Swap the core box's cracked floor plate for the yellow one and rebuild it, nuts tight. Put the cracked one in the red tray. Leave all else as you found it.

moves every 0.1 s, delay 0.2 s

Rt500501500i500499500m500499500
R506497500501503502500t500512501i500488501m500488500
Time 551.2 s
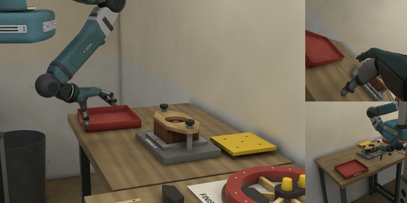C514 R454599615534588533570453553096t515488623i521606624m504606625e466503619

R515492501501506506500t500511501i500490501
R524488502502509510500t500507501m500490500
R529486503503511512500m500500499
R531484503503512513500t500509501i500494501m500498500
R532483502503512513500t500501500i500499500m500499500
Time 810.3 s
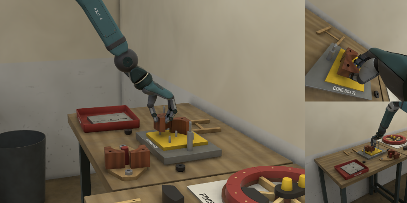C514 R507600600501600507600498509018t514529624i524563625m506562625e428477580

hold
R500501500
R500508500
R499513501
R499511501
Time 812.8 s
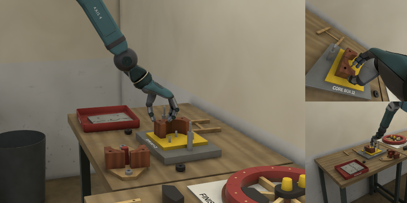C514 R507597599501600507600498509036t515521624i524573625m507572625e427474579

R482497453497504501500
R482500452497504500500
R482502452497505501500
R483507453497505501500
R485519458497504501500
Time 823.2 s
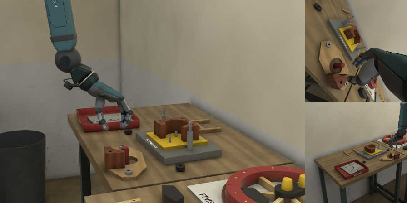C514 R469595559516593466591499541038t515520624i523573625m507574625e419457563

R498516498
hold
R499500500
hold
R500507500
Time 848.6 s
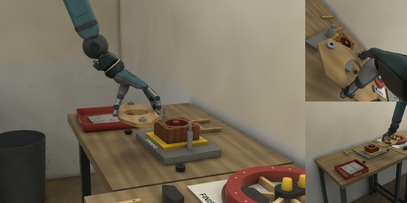C514 R489586574504599488598499521096t515484621i521610622m504610624e418456568

R540500536500494500500
R540500536500494500500
R538499535500495499500
R531499529500496499500
R523501522500497499500
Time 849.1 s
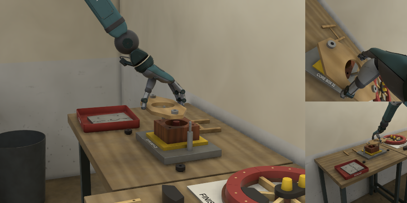C514 R510586592504599487595500532096t516484621i521611622m505610624e423466576

R515505514500498499500
R509509509
R504507504t498509502i499487504m500491501
R500503502500500500500
hold
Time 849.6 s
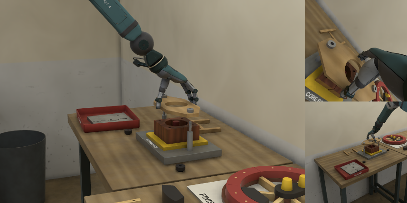C514 R520588601505599488593500536096t516484621i521611622m505610624e427476580

R499499500
R500500500
R500502500
R500505500500500499500
R500507499
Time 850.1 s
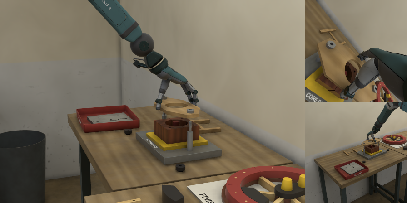C514 R520589601505599488593500536096t515483621i521610622m504610624e427477581

R500507499i500489503m500492501
R500505500
R500505500
R500505500
R500504500t498511502i499487504
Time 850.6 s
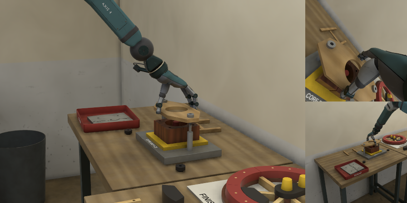C514 R520592601506599488593499536096t515484621i521610622m504610624e428479581

R500502500
hold
hold
hold
R499501500
R499503500
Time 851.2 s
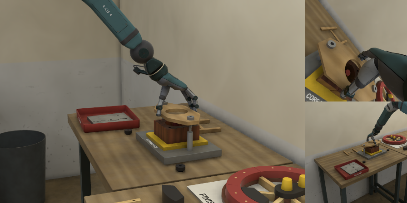C514 R520594601506599488593499536096t515484621i521611622m504610624e429480581

R499506500
R500508500
R500506500
hold
R500499500
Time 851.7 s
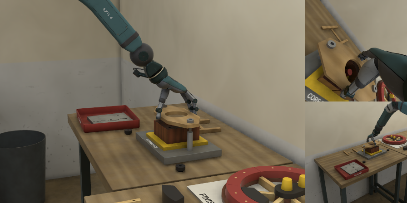C514 R520597601506599488593499536096t515484621i521611622m504610624e429482581

hold
hold
R500501500
R500503500t498509502m500490502
R500505500
R500506500
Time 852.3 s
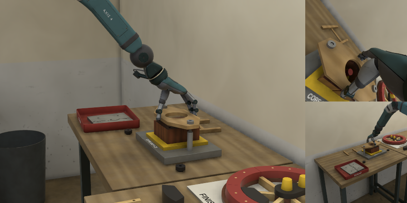C514 R520598601506599488593499536096t515484621i521611622m504610624e429483581

R500507500
R500506500
R500503500
hold
R499500500
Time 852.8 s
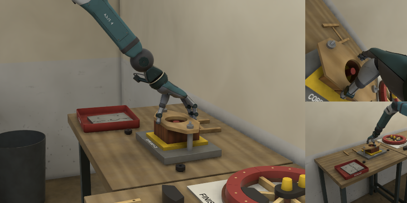C514 R520601601506599488593499536096t515483621i521610622m504609624e430486581

hold
Rt499507501i500491503m500494501
Rt500502500i500497501m500498500
Rt500499499i500501499m500501499
R500500500t500496498i500503498m500503498
Rt500495497i500505497m500505497
Rt500491495i500509494m500510493
Rt499495497i500506496m500507495
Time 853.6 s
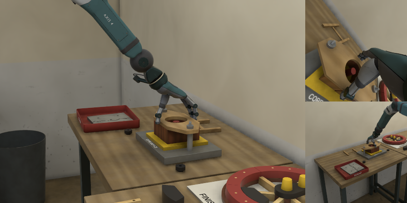C514 R520601601506599488593499536096t515480619i521612620m504612623e430486581

Rt500497498
R500499500
R500490500
R500482500
R500478500
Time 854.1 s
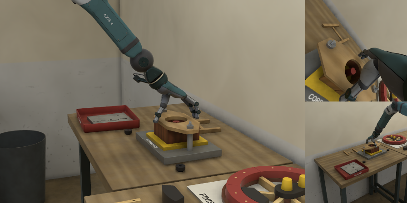C514 R520601601506599488593499536096t515474615i521619616m504620617e430486581

R499482500
R500489500
hold
hold
hold
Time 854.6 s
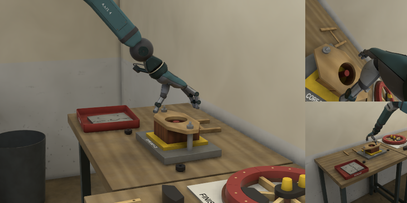C514 R520592601506599488593499536096t515474615i521619616m504620617e428479581

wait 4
Rt500501501i500499501m500499500
Rt500503502i498496503m500483503
Rt500508505i496491506m500446493
Rt502510506i495488506m501431471
Rt502510506i496490505m502445457
Rm502474468
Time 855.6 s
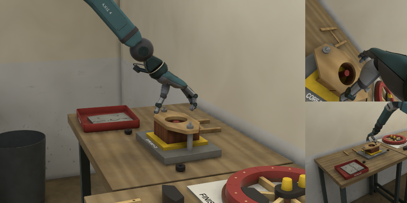C514 R520592601506599488593499536096t515479618i518614620m504584617e428479581

Rt499504502m501493485
Rm501498493
hold
R497495502t499512502i500488502m500500496
R492485506501500500500t499514502
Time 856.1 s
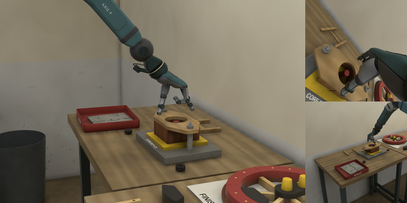C514 R520592601506599488593499536072t516487623i515606624m506544577e428479581

R484481513502499500500t500514501i500487501
R475488520502499501500i500489500
R467496527503498502500i499489500
R462500532503498502500i500489500
R459499535503497502500t500501498i500489500
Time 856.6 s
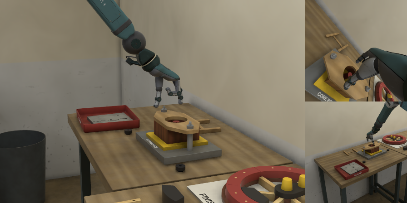C514 R512587607506599490593498537047t515504627i516588626m506544574e425472583

R457500536503497502500t499508499i500495500
R457501536504497502500t500511500i500495500
R457504536503496502500t500511500i500497500
R460512534503496502500t500499500i500498500
R465525530503497502500t500503500i500493499m500500499
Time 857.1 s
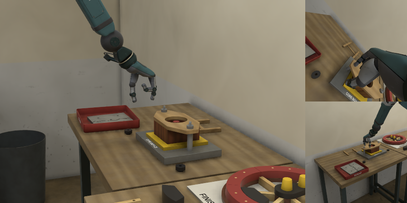C514 R490587624503600497591498542033t515512624i515577626m506544574e418463591

R474538523502498502500t500503500i500499500m500499500
R485548514501498502500
R493549506t500505500m500500501
R497543503t500506499i500495499m500500499
R499529501t500502500i500501500m500501500
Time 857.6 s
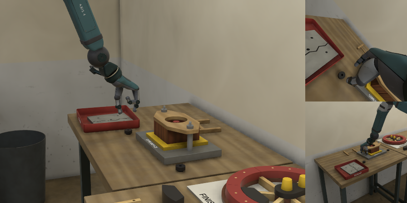C514 R477604636500600500589500546027t515517625i515574626m506543574e418470601

R499514500i500501500
Rm500500501
hold
hold
hold
R501507500
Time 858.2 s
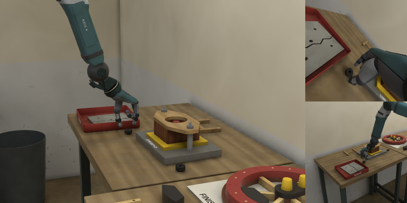C514 R476614636500600500589500546024t515519625i515574625m506543575e421481603

R501514500
R501518500
R501517500
R500511500
hold
hold
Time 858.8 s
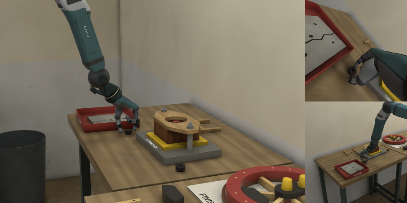C514 R477621636500600500589500546024t515519625i515574625m506543575e422487604

Rt500507500i500494500
Rt500503500i500498500
Rt500507499i500494499m500500498
Rt500505500i500495500m500501500
Rm500501500
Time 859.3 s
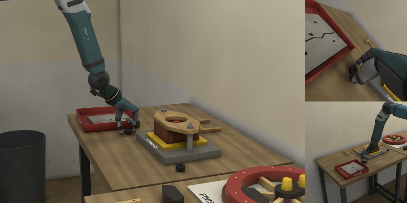C514 R477622636500600500589500546019t516523625i516571626m506543574e423488604

Rt500503500i500496500m500500501
Rt500501499i500498499
Rt500506498i500494498m500500498
Rt500510497i501491497m500500497
Rm500500497
Ri501491498m500500497
Rt501509498m500500497
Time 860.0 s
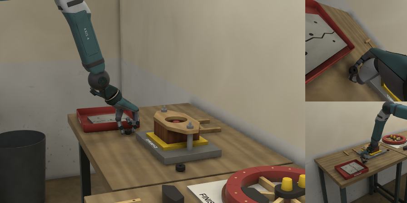C514 R477622636500600500589500546013t515527624i515567625m506544573e423488604

Rm500500497
Rm500500497
hold
R500499500m500500497
R500495500
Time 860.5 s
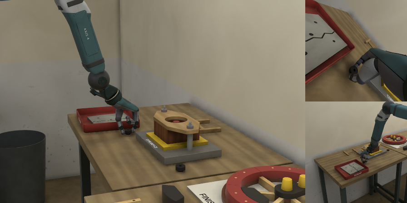C514 R477622636500600500589500546013t515527624i515567625m506544568e423488604

R500488500m500500497
R500472499
R500456499
R501447499m500501498
R504447499
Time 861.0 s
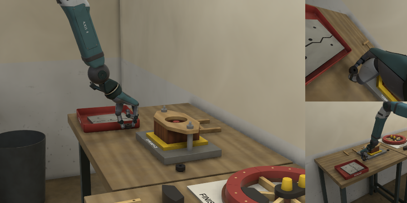C514 R477614636500600500589500546013t515527624i515566625m507544564e422483603

R513451496500502500500
R524457492500504501500
R536470488500505501500
R545482484500506500500
R549493483500506500500
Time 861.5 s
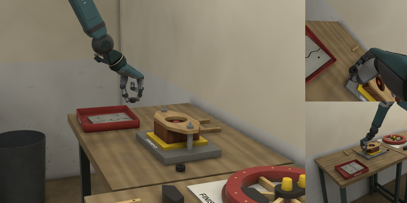C514 R484589634500600500590500543013t515527624i515566625m507545562e415464598

R548498483500506500500
R540500485500505500500
R530501488500503499500
R519506492500502499500
R511510495
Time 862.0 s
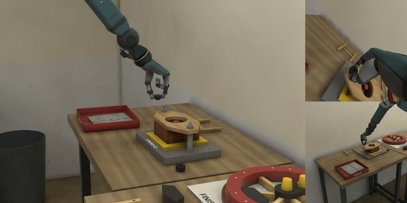C514 R506586626499600500594500534013t515527624i515566625m507545562e421470592

R505510498
R502507499
hold
hold
hold
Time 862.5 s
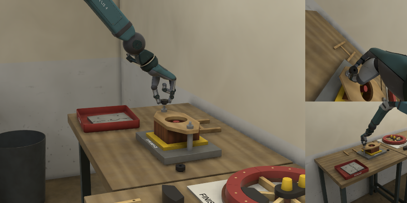C514 R510590625500600500594500533013t515527624i515566625m507545562e424476591

R499500500
R499501500
R499503500
R500505500
R500506500
R500506500
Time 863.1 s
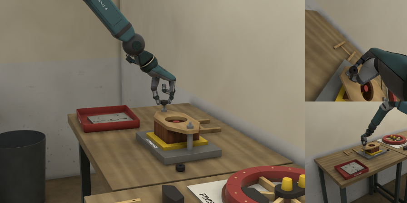C514 R510591625500600500594500533013t515527624i515566625m507545562e424476591

R500504500
hold
hold
hold
hold
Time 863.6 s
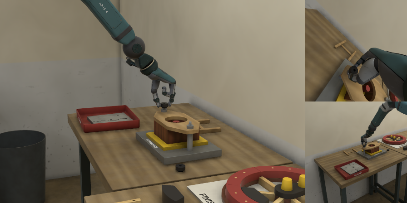C514 R510593625500600500594500533015t515527624i515568626m507545562e425478591

hold
Rt500504499i501495499
Rt500501500i500500501
Rt500498500i500502500
Rt500496500i500504500
Rt500492500i500508499m500499503
Rt500492500i500508500m500499506
Ri500505500
Rm500500506
Rm500500506
Rm500500505
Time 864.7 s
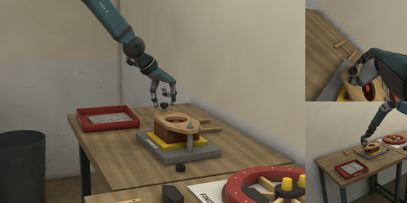C514 R510593625500600500594500533027t515518624i515576625m507544568e425478591

R497500499
R492500497m500500502
R492499497
R495500498
hold
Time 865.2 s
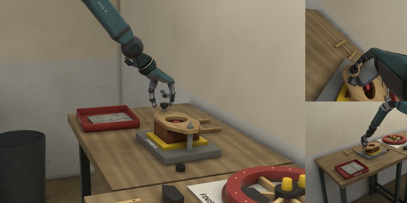C514 R508593624500600500594500533027t515517624i515577625m507544574e425477591

hold
Ri500497500
R498500495500501501500
R496500489500502501500
R493500484500502500500i501495500
R489500484500502500500
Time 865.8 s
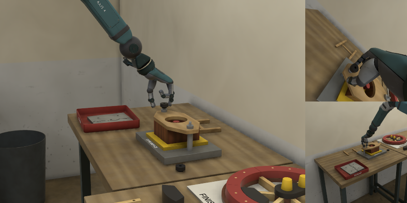C514 R508593623500600500595500532029t515517624i515579626m507544574e424476591

R485501489i501492499
R482500496i501491499
R483500502500499500500i501492499
R485500508500497500500
R490500512500497500500i500502500
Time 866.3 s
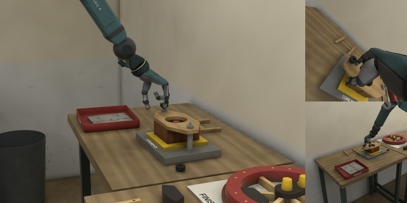C514 R502593617500600500596500530027t515517624i515576625m507544574e423471589

R496500515500497500500i499504501
R502500516500498500500
R508500515500498500500
R514500511i500503500
R517501505500500500500i500505500
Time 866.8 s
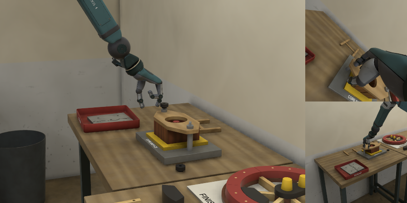C514 R498593623500600500594500534026t515517624i515573625m507544574e422470592

R518501498500501500500i499508500
R517500491500502500500i499509500
R512500484500503500500i497509500
R507500478500504500500i497505500
R499500479500504500500i497499500
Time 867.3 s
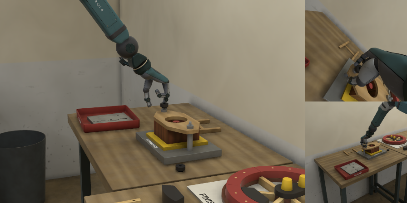C514 R505593626500600500594500534027t515517624i517576625m507544574e423475592

R491500484i499496500
R486500490500501500500i500495500
R484500495i501495500
R484500501500499500500i501493500
R485500508500498500500i501495500
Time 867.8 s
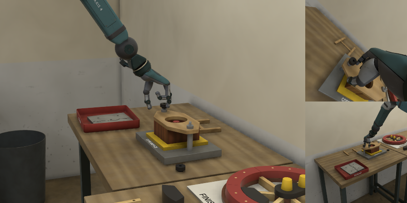C514 R504593618500600500595500530031t515517624i513582625m507544574e424473589

R489501513500497500500i502496500
R496501516500497500500
R503501515500497500500
R509500514i500502500
R513500510i500503501
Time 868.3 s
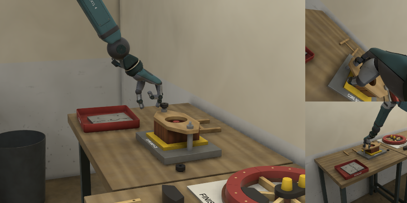C514 R498593622500600500594500533026t515517624i515574625m507544574e422470591

R517500505i499506501
R518500499500501500500i499508501
R517500491500502500500i498508501
R512500484500503500500i498509500
R506500478500504500500
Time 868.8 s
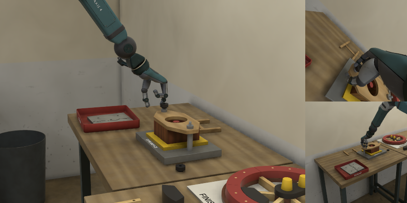C514 R503593627500600500594500535025t515517624i517571625m507544574e423474593

R499500479i498499499
R491500484500503500500i498495500
R486500490i499494500
R483501494i500494500
R484500500500499501500i501492500
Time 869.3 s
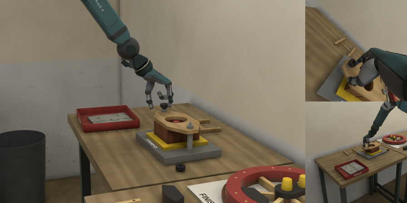C514 R505593619500600500595500530031t515517624i514583625m507544574e424474589

R485500508500497500500i502494500
R490500514500497500500i502496500
R496501515500497500500i501499500
R503500514i500501500
R509500514500498500500i500502500
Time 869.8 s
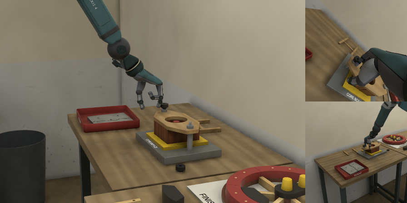C514 R498593620500600500595499532027t515517624i515575625m507544574e422470590

R514500511i500504500
R517501506i500506500
R518500498500501500500
R516500491500503500500i498508501
R512500488i497508501
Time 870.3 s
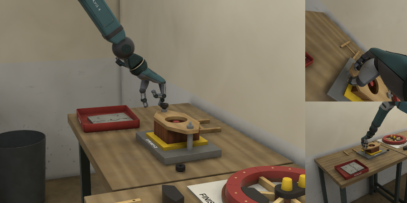C514 R502593627500600500594500535025t515517624i516572625m507544574e423474593

R507500489
Ri498499500
R500500498i499497499
Ri500495499
Ri500494499
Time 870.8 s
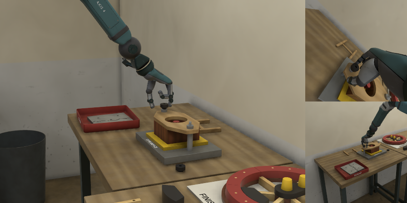C514 R507593624500600500594500533030t515517624i514582626m507544574e424476591

R500500493500501500500i501493500
R498500487500502500500i501493500
R494500484500502500500i501492500
R489500486500502500500i501491500
R484500491i501490499
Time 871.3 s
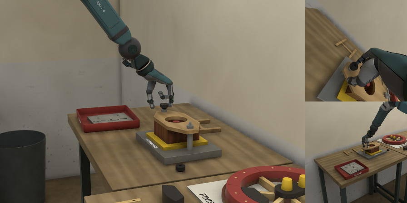C514 R507593622500600500595500532030t515517624i514581625m507544574e424475590

R482500497500500501500
R483500504500498501500i502493499
R486500509500497500500i501498500
R492500513500497500500i500503501
R498500515500497500500i499505501
